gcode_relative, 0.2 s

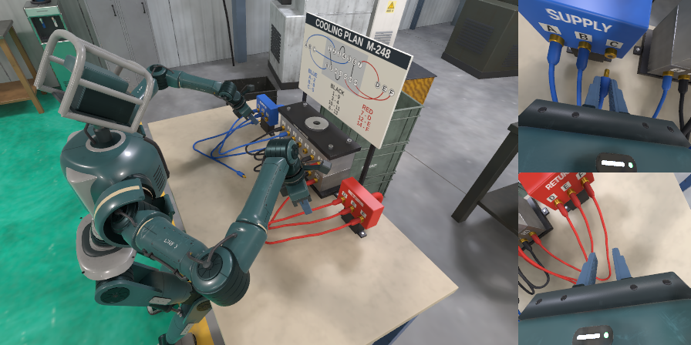R 474 -344 210, 36 -13 -92, -34 -94 0, 28. L 611 273 102, 57 -1 -82, -2 -100 -1, 16. Base. Camera 118 -764 808, 33 67 -67, 90 -44 1

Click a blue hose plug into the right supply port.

T2 G91 G1 X7.2 Y-0.8 Z0.0 A0.0 B0.0 C0.0 S0.4
